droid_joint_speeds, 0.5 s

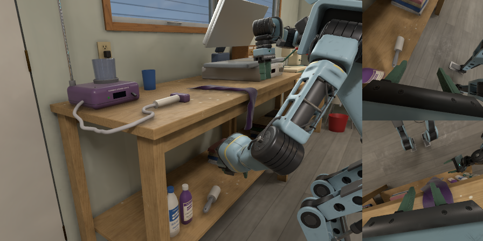R joints 126 23 -81 115 -76 97 -80, 382 -45 927, -12 1 -99, 9 100 0, 40. L joints 46 41 -51 93 -108 44 -57, 417 155 530, 14 -62 -77, -98 -20 -1, 78. Torso joints 330. Camera -20 1035 1064, 61 -74 -28, -78 -63 -4

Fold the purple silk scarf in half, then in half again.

[0.09, 0.07, 0.01, -0.11, 0.08, -0.10, 0.49, 0.61, 0.00, 0.00, 0.00, 0.01, -0.01, 0.00, 0.01, 0.29, -0.002]
